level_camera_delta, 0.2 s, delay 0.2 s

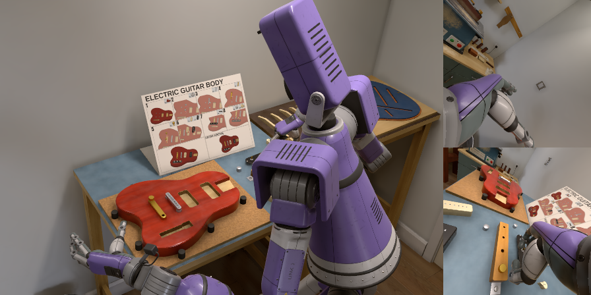R 289 1102 1559, -2 100 1, -98 -2 -18, 16, tips 17 25 106, 17 69 107, 7 43 74, -10 41 66. L -248 872 859, -32 0 95, 94 -12 31, 96, tips 15 12 123, 21 -106 124, 4 -106 125, -13 -107 122. Base. Camera 1181, 3 58 81, 100 -5 0

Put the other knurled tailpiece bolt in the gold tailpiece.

R518509500499502498499i500500500m500500500r500500500 L500500500 B500500500
